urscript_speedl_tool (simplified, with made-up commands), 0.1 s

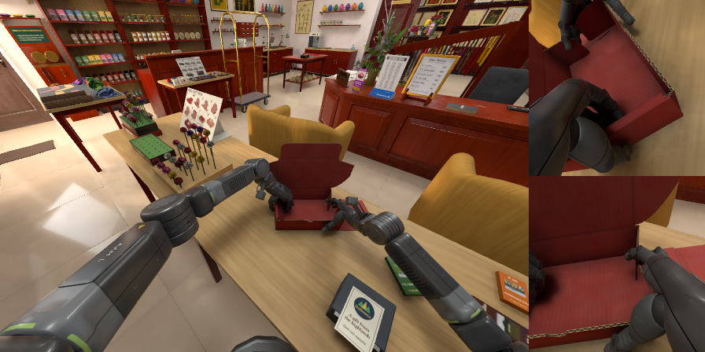R 226 554 415, -62 75 21, 39 7 92, 96, tips 0 -1 123, 26 129 108, 1 137 106, -13 131 104, -31 125 83. L 59 571 467, -9 100 0, -100 -9 0, 32, tips 15 -23 124, 21 -69 125, 4 -71 125, -13 -68 122, -27 -70 109. Base. Head 2 38. Camera 1399, 0 64 77, 100 0 0

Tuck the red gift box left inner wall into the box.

right: speedl(in_tool([0.003, -0.001, 0.002, 0.00, 0.00, 0.00]), a=5)
right: rq_move(0)
right: set_thumb([0.000, 0.000, 0.000])
right: set_index([0.000, 0.000, 0.000])
right: set_middle([0.000, 0.000, 0.000])
right: set_ring([0.000, 0.000, 0.000])
right: set_little([0.000, 0.000, 0.000])
left: speedl(in_tool([0.000, 0.000, 0.000, 0.00, 0.00, 0.00]), a=5)
left: rq_move(233)
left: set_thumb([0.001, 0.015, -0.001])
left: set_index([0.000, 0.000, 0.000])
left: set_middle([0.000, 0.000, 0.000])
left: set_ring([0.000, 0.000, 0.000])
left: set_little([0.000, 0.000, 0.000])
set_base([0.000, 0.000, 0.00])
set_head([0.00, 0.00])
